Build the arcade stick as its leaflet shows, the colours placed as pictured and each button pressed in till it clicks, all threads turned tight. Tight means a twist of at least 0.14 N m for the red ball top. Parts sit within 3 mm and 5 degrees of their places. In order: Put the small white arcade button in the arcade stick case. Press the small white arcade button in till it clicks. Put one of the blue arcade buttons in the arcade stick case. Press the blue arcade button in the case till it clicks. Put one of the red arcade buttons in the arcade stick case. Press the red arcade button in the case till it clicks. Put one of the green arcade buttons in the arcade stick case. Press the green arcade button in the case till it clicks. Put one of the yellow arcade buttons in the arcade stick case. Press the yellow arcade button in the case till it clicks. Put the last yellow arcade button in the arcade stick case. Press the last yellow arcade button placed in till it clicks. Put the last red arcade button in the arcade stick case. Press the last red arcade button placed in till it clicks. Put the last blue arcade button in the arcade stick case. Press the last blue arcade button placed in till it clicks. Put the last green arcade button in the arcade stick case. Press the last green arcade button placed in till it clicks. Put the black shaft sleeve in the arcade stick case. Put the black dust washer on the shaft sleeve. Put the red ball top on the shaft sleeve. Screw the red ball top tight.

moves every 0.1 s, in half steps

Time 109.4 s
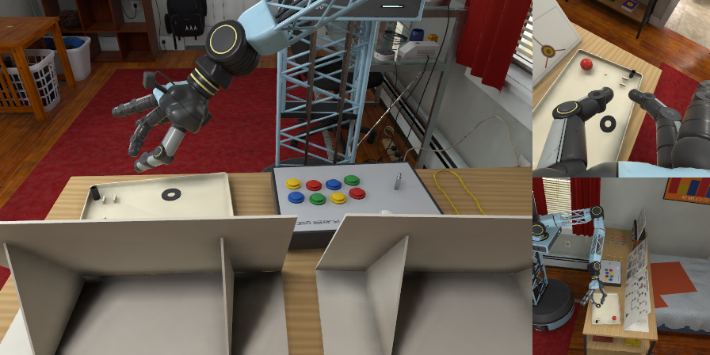C536 R436608417431568475456488589025t500475676i530623658m500523678r470625657e581502447

R418534497500526500500e388468487
R434530497500520500500e398470493
R443528497499518498500e394454502
R445530497501516497500e376442511
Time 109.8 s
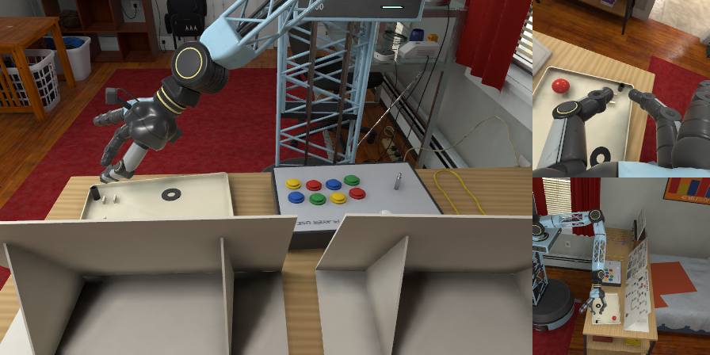C536 R420614416428568487472488595025t500475676i530623658m500523678r470625657e558496444

R449528496500516500500e369440519
R465518497500510500500e403452520
Re455470513
Re487484506
